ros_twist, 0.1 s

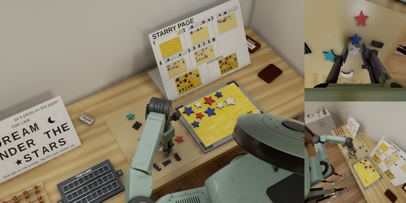R 550 116 878, 0 0 -100, -97 -25 0, 40. Base. Camera -101 448 2147, 54 -25 -80, -48 -88 -5

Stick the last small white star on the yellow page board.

twist: {linear: {x: 0.001, y: 0.000, z: -0.012}, angular: {x: 0.00, y: 0.00, z: 0.00}}
gripper: {position: 0.040}
cmd_vel: {linear: {x: 0.000, y: 0.000}, angular: {z: 0.00}}
